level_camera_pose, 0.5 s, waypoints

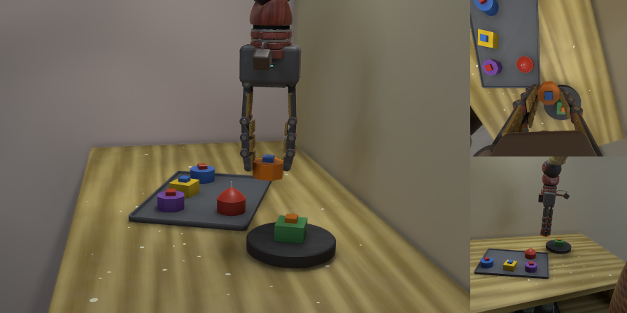R 55 242 922, 0 100 1, 99 0 -17, 47. Camera 1228, 0 25 97, 100 0 0
R514560480500600501599500483047

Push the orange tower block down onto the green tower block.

R522564459500600500597500477038
